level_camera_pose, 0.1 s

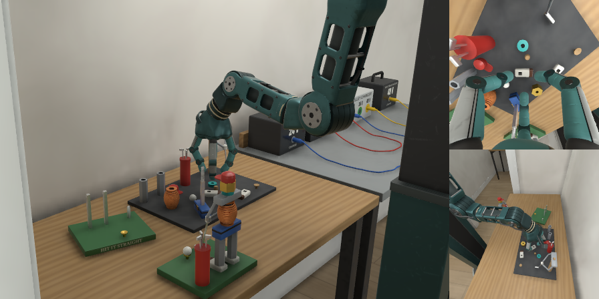R -17 526 1296, 0 100 0, 86 0 -51, 44, tips 0 -31 152, 26 15 152, -26 15 152. Camera 606, 1 34 94, 100 -2 0
R496631574500600500586500449044t500500500i500500500m500500500

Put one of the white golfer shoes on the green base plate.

R496633574500600500586500449045i500501500m500501500
